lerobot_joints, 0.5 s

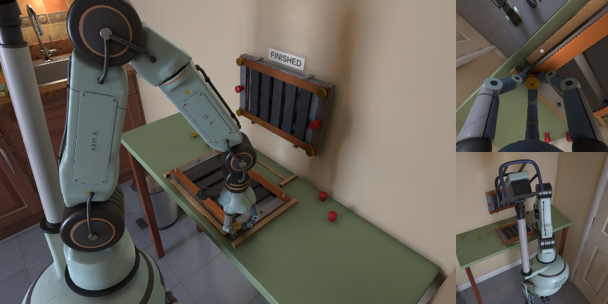R joints 21 4 138 6 31 -45, 271 -111 44, 0 0 -100, 94 33 0, 20, tips 0 -17 146, 16 9 147, -16 10 146. Torso joints 252. Base. Camera -67 -503 677, 50 63 -59, 78 -63 -2
{"j1.pos": 21.1, "j2.pos": 3.6, "j3.pos": 137.7, "j4.pos": 6.1, "j5.pos": 30.6, "j6.pos": -45.2, "grip.pos": 14, "thumb_x.pos": 0.0, "thumb_y.pos": -17.3, "thumb_z.pos": 146.4, "index_x.pos": 16.3, "index_y.pos": 8.9, "index_z.pos": 146.6, "middle_x.pos": -15.6, "middle_y.pos": 10.3, "middle_z.pos": 146.3, "t1.pos": 252.3, "forward.pos": 0.0, "left.pos": 0.0, "turn_left.pos": 0.0}

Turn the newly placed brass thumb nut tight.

{"j1.pos": 21.2, "j2.pos": 3.5, "j3.pos": 137.6, "j4.pos": 6.4, "j5.pos": 30.9, "j6.pos": 21.9, "grip.pos": 4, "thumb_x.pos": 0.0, "thumb_y.pos": -4.3, "thumb_z.pos": 140.1, "index_x.pos": -0.8, "index_y.pos": 0.3, "index_z.pos": 137.3, "middle_x.pos": -1.6, "middle_y.pos": -1.7, "middle_z.pos": 137.3, "t1.pos": 252.4, "forward.pos": 0.1, "left.pos": 0.0, "turn_left.pos": 0.0}
